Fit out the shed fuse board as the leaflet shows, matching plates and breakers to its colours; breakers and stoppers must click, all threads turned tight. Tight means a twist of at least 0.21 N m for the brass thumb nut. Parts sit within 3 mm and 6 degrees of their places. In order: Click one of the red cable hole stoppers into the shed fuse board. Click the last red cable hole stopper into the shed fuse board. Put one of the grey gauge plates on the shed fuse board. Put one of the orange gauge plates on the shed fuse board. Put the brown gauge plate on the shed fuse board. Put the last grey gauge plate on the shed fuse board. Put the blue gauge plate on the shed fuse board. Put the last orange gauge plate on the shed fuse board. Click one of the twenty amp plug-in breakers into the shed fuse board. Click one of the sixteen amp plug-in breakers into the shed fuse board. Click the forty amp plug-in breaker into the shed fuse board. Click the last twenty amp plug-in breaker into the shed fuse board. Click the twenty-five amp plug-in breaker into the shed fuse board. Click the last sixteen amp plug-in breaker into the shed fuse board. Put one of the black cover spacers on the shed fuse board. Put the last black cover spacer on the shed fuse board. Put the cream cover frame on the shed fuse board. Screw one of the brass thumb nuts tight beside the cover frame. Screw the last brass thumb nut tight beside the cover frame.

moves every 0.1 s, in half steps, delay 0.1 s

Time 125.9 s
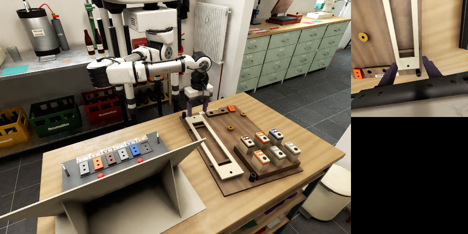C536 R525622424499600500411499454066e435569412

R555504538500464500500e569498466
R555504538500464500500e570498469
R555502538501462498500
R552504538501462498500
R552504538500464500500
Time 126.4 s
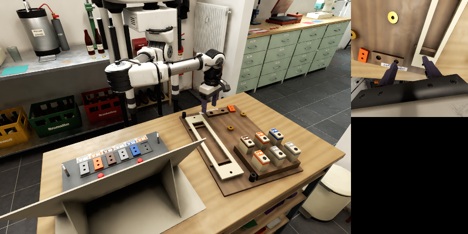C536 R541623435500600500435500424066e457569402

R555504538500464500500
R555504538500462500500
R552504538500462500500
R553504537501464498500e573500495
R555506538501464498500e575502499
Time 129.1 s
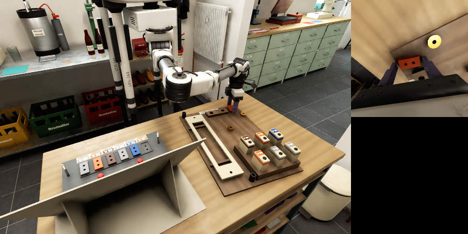C536 R573640458500600500508500400061e503577401

R500500500500500500460
R500500500500500500490
R500500500500500500490
R500500500500500500490
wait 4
R498476499
R494450495e491468495
R479430484500498500500
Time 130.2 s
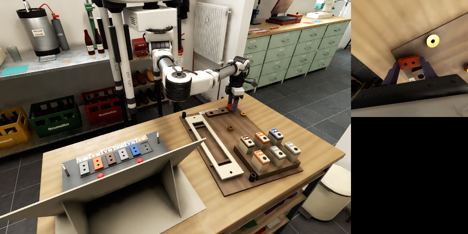C536 R573635457500600500508500400053e502574401

R462422473501496498500
R444430460501494498500
R429448450500492500500
R421466443498490499500e386488497
R417480439499490497500e376496503
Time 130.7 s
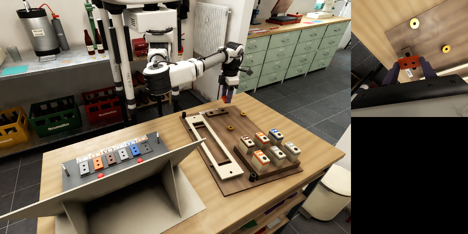C536 R559620448502600500514500401053e486569399

R415488438501492498500e374510513
R415492438500492500500e376514521
R415498438498490499500e381516533
R415494438498490499500e379514541
R415492438499490497500e386518551
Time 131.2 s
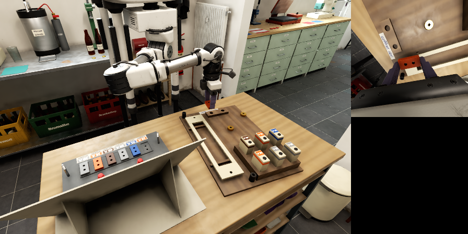C536 R537617431504600500522499403053e452571403

R415492438499490497500e394520557
R415494438498492499500e403520560
R415494438498492499500e415506564
R415494438498490499500e417480569
R415494438498490499500e426478569
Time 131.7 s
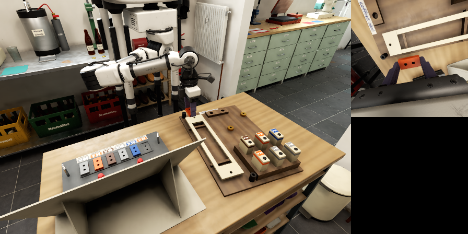C536 R514615414506600500531498405053e424575419

R414492440498490499500e443498563
R415492438499492497500e452512558
R415496438499492497500e458512555
R414500440498490499500
R416510440498490499500
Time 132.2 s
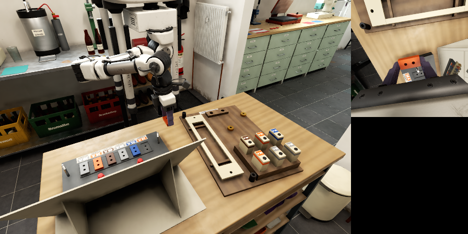C536 R490613397509600500539497408053e408575437

R420524441498492499500
R430546448498492499500e484526530
R444564460498494499500e489530526
R467564476e493530519
R488554489
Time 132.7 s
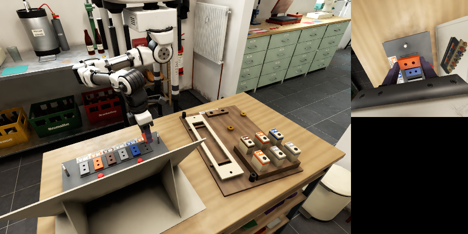C536 R472624384510599500545496411053e403582446

R497530496
R500510500
hold
hold
R503506499
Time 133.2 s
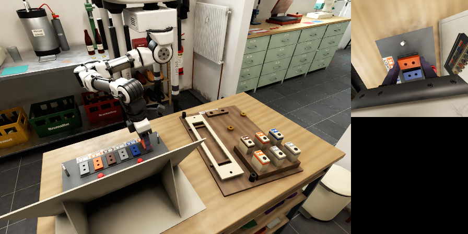C536 R471630384510600500545495411053e402586447

R503512499
R500512500499500502500
R499510502
R496506503
R492502503501500503500
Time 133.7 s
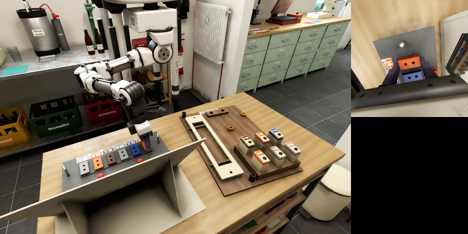C536 R471633384509600499545495411053e403587447

R495502502501500512500
R500504500502500517500
R501506498502500514500
R503506499501500507500
hold
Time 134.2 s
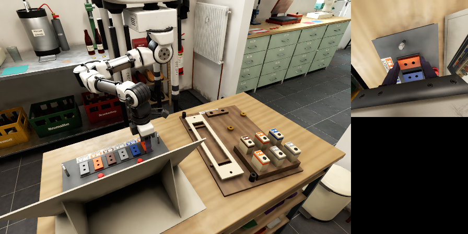C536 R471634384499600500546500411053e404584444

hold
hold
R500500500500500500510
R500500500500500500508
hold
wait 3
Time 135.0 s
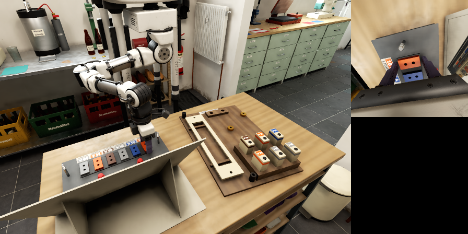C536 R471634384499600500546501411061e404584444

hold
hold
R503474499
R509448500500502500500
R530428495500512500500e512436472
R555424490500522500477
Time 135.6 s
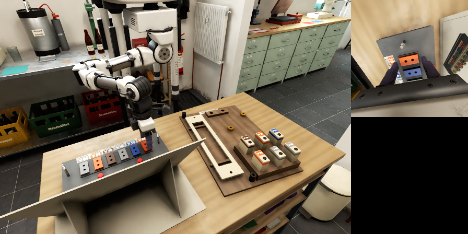C536 R472627384499600500544501410061e405582442

R574438487500532500500
R584462485501536498500e547452441
R587478484500538500500e555460438
R589486485500538500500e558478440
R591492486498538499500e558486445
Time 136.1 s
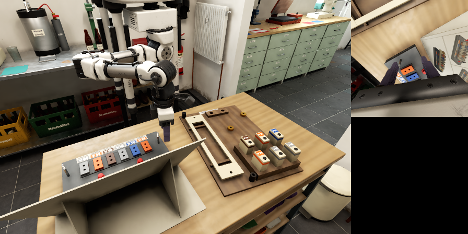C536 R493614380499600500514501401061e415567427

R589496485498538499500e561488448
R589496485501538498500e567488449
R589498485501538498500
R589496485500538500500
R589496485500538500500
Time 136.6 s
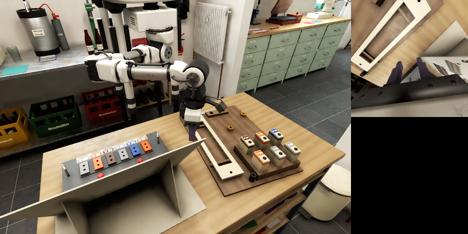C536 R520613375499600501475500403038e438563410

R589496485498538499500
R587498484498538499500e577492468
R587498484500536500500e579486474
R589496485500536500500
R589496485498538499500
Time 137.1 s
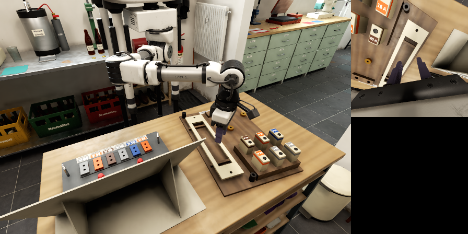C536 R541612372499600501446500416038e455561403

R589498485498538499500
R589498485500538500500
R588498487500538500500e589492494
R588500487498538499500
R587500484498538499500
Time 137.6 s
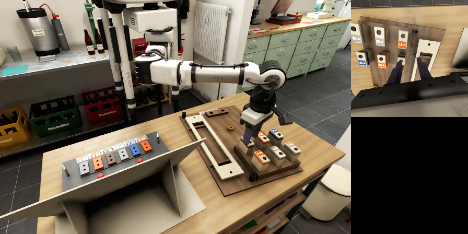C536 R566611368499600501420500441038e479560399

R587506484501536498500
R584514485501536498500
R566524489498528499500
R545528492497518501500
R521520495498510499500
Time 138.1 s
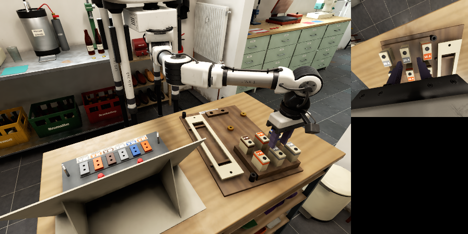C536 R586615364500600500405500468038e503562402

hold
hold
R500500500
R501502498
R503516499500498500500e502498501
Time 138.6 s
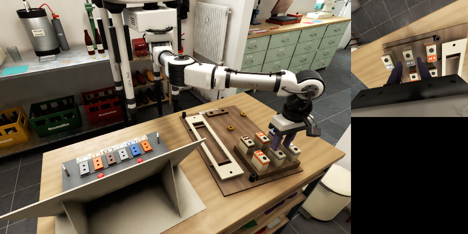C536 R588616364500600500404500471038e506564402

R502530501e503504499
R502534501e501516498
R500534500
R500532500
R500526500
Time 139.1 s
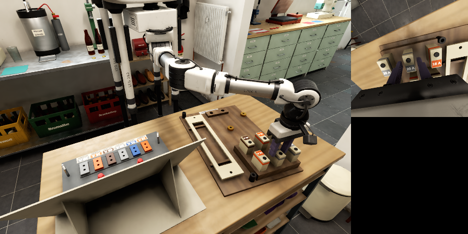C536 R588624364500600500405500470038e506566402

R500516500
hold
hold
R500500500500500500462
hold
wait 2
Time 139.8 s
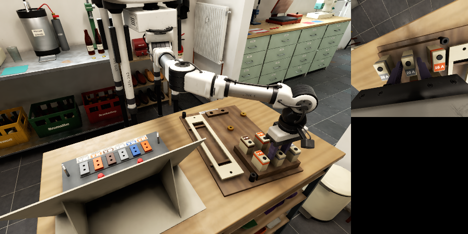C536 R588627364500600500405500470030e506569402

hold
hold
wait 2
R500484500
R500466500
R500456500
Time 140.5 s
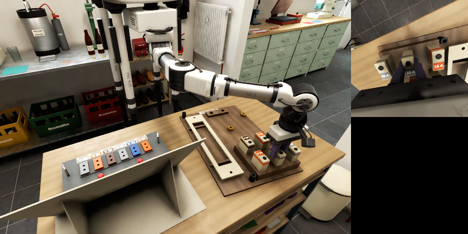C536 R588625364500600500405500470025e506568402

R497452501
R487436500e488464501
R472420501500498500500e476450499
R444424503
R419440503
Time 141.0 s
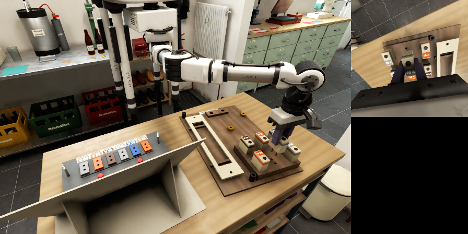C536 R584608364500600500405500469025e504559402

R402464503
R396482505502498501500e395488495
R392496504e394496499
R390502504502498501500e393502505
R390508504e397504512
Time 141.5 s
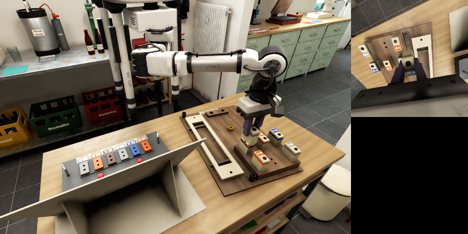C536 R557601365500600500405500468025e477555400

R390508504502498501500e400504518
R391506502e402506523
R392506500500498500500e407506528
R392506500e411506533
R392506500502498501500e415508537
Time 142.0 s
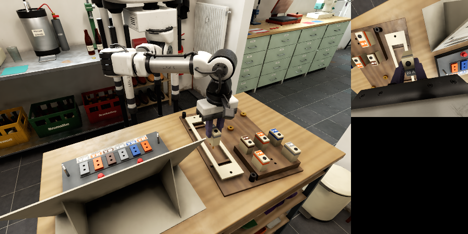C536 R528603366500600500406500466025e450556406

R391506497502496501500e421508540
R392506496e423512543
R392506496500498500500e429510546
R392506496499496502500e435508547
R393506494e438510549
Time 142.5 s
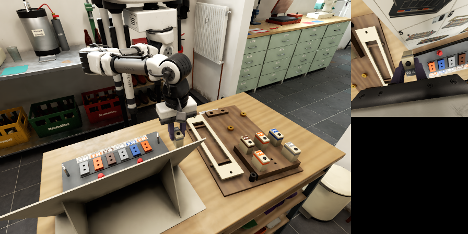C536 R498605365500600500407500464025e428559417

R394506492502496501500e446506548
R392506491
R392504491500496500500
R392506491e457510548
R393506489499496502500e463506544
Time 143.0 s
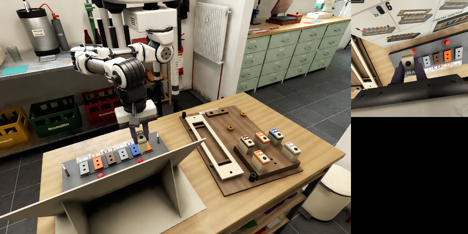C536 R469606363500600501408501460025e414561430

R394506488499496502500e471504539
R394506488500496500500e475504534
R392506487500496500500e479504532
R392510487499496502500e484506523
R395516486499496502500e486508522
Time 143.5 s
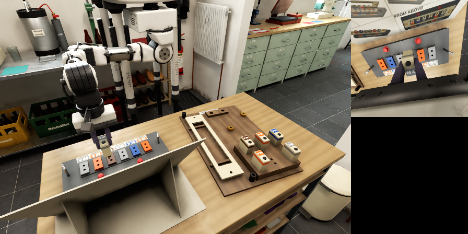C536 R440608360500600501410500457025e406563441

R401522487500496500500
R426528491500496500500
R454532494
R479522498
R494508499
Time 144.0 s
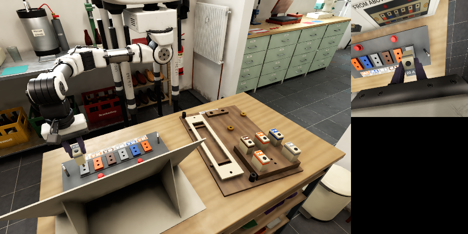C536 R420615357500600501411501454025e403567445

hold
hold
R500508500
R500516500
R499518502
R500516500
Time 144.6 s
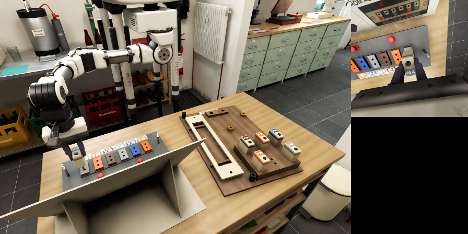C536 R420618357500600501411500454025e403569445

R500524500
R500532500e499510502
R500530500
R500522500
R502518501
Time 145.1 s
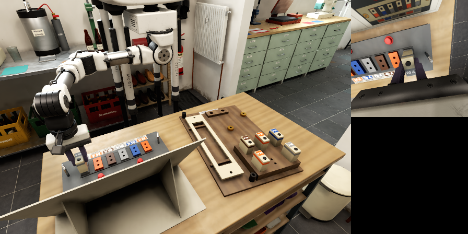C536 R420625357500600501411500454025e403572445

R500520500
R500528500
R500534500
R500536500
R500532500
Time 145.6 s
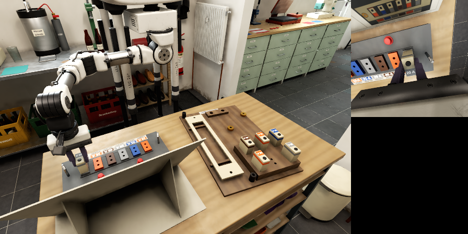C536 R420625357499600500411500454025e403573445

R500520500
R500506500
R500498500
R500494500
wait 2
R500496500500500500510
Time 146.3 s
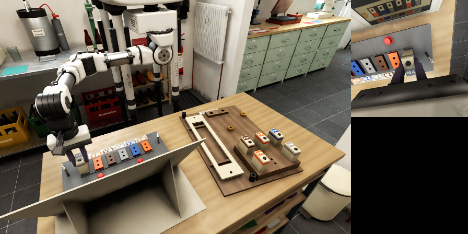C536 R420625357499600500411500454025e402573445

R500498500500500500508
hold
R500500500
hold
hold
hold
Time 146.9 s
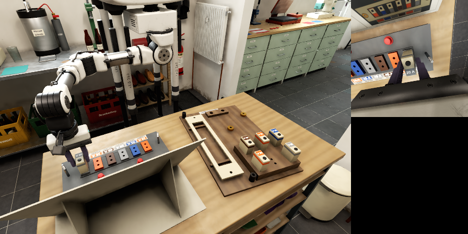C536 R420625357499600500411500454033e402573445

hold
R500478500
R502454501
R508432502
R517422502e507458495
R545426505e510456489
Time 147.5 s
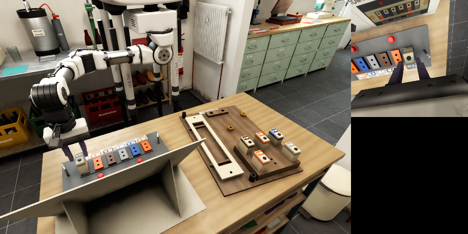C536 R421614357499600500411500454033e403566445

R572438508500500500505e512466486
R592460510500502500500e515478481
R601480510e516488477
R605496510501502498500e518494473
R606502512e520496470
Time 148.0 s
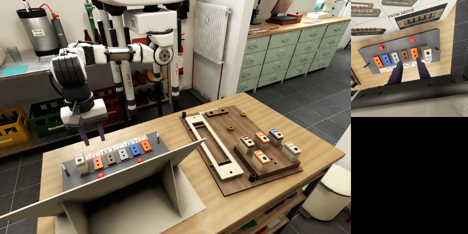C536 R440602359499600500411499455038e406561441

R606506512e525500466
R608506509500502500500e530498459
R607508506e535498455
R605506505501502498500e539498455
R605508505501504498500e545498453
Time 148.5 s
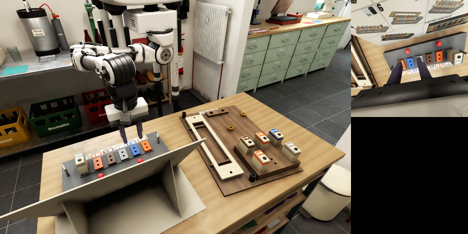C536 R469604362499600500410499456038e413560431

R605506505e550498452
R608506504500502500500e555496450
R607508502500504500500e560498450
R606506499e563498452
R606508499501504498500e569498455
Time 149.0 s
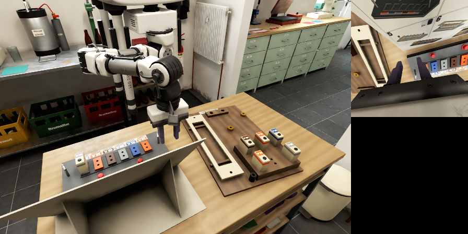C536 R498605363499600500409499459038e428559418

R606508499e574498457
R606506499498504499500e578500459
R607504497498504499500e583500462
R607506495500504500500e587500467
R607508493500504500500e592502471
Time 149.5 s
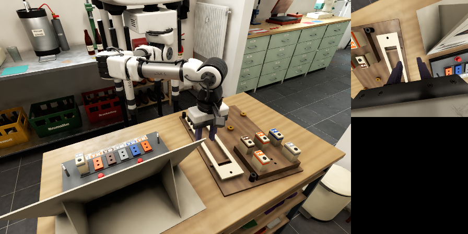C536 R527607363500600500407500463038e449559406

R607506493498504499500e594502475
R606508492498506499500e596504480
R604512491500506500500e600506486
R604518491501504498500e601510492
R599524493499504497500e596512498
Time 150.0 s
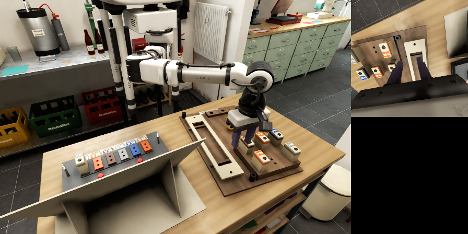C536 R556609360499600501406499467038e475559400

R575530494498504499500
R546532494
R520522497
hold
hold
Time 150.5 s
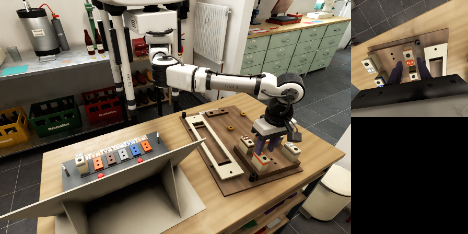C536 R573616359500600500405500469038e493563400

hold
R500516500
R500530500
R500538500
R501536498
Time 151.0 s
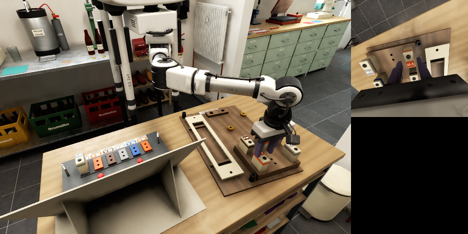C536 R573620359500600500405500469038e492565400

R500534500
R500528500
R498516499
hold
hold
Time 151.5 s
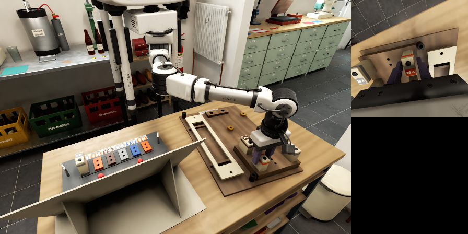C536 R573627359500600500405500469038e492570399

R500500500500500500462
hold
hold
hold
hold
hold
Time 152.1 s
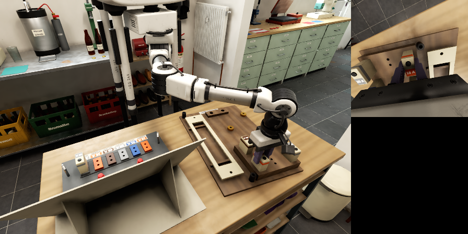C536 R573627359500600500405500469025e492570399

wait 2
R500482500e502484501
R500466500e502476501
R500454500e501476503
R492454503e493476501
R464454508
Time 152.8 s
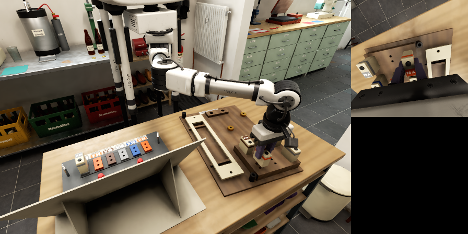C536 R573620359500600500405500469025e492566399

R434454515
R408468520500498500500
R398480523e393486507
R395490524502498501500e391488515
R392496525502498501500e394494522
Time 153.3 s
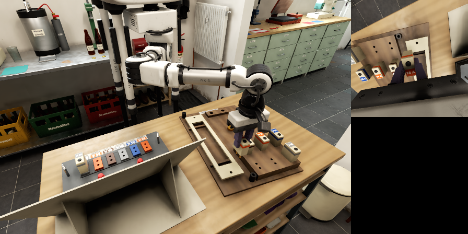C536 R552612364500600499405500468025e472561400

R391498522502498501500e396500527
R391496520502498501500e399500533
R390498517502496501500e404500538
R389498514e407504544
R391498511502498501500e412504549
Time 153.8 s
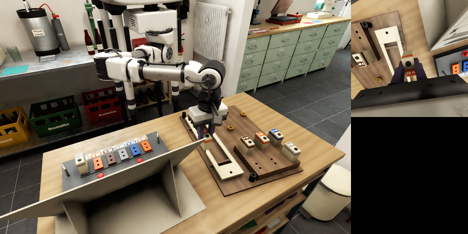C536 R522611369500600500406500466025e444560408

R390498508502496501500e417504551
R390498504e422504554
R391498502500496500500e429506558
R390498499500496500500e436506559
R389496496500496500500e441506557
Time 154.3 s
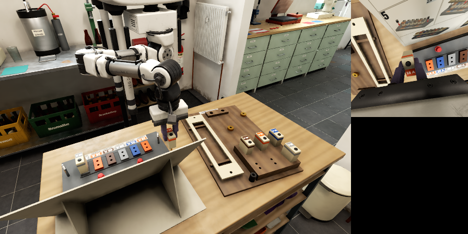C536 R492611371500600500407500463025e422561422

R391496493500496500500e449506555
R390500490501496503500e457506552
R392498487501496503500e464506547
R391496484500494500500e468504544
R392498482500494500500e473504540
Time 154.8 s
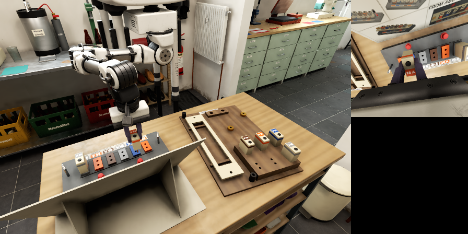C536 R463610368500600501409500459025e408563437

R392502482500494500500e478504534
R393508480e483506529
R399514481499496502500e486510522
R422524484499496502500e490514515
R451530490
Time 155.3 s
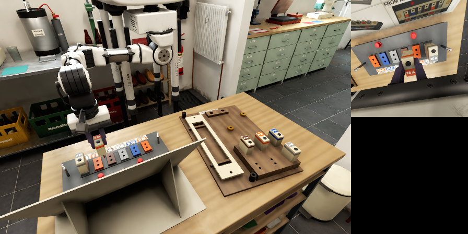C536 R433613363500600501411500454025e402566446

R477522497
hold
R500500500
hold
hold
R500508500
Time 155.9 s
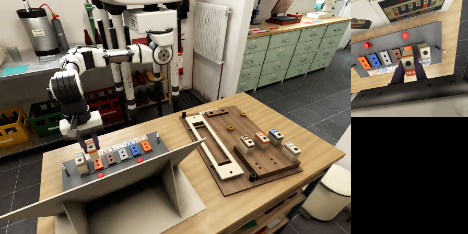C536 R430616362499600501411500454025e402568447

R500516500
R500518500
R500516500
R500524500
R500532500
